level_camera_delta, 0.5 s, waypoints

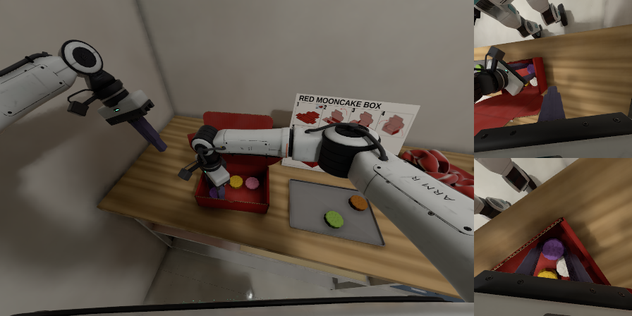R -77 528 302, 0 100 0, -61 0 79, 55. L -242 353 366, 34 94 -4, -93 34 12, 0. Base. Head -2 48. Camera 1354, 0 74 67, 100 0 0

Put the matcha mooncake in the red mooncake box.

R501502500500499500515 L500500500500500500501 B500500500
